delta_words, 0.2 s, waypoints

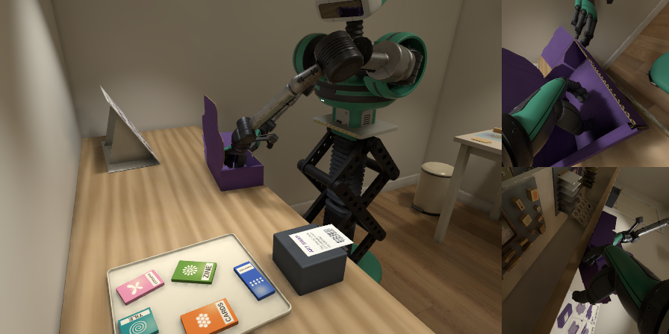R -56 458 1254, -90 31 -29, 30 0 -95, 67, tips 15 6 125, 24 88 125, 7 88 125, -10 40 66, -21 39 60. L -52 456 992, -13 99 -3, 28 1 -96, 42, tips 15 -18 124, 23 -76 126, 6 -75 125, -10 -40 66, -22 -39 59. Base. Camera 475, 0 39 92, 100 -1 0

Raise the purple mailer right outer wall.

R left 8 up 9 near 4 tipright 1 open 1t500500500i500500500m499501500r499500500l500500500 L right 1 down 8 tipnear 1 open 4t500500500i501493501m500500500r500500500l500500500 B500500500
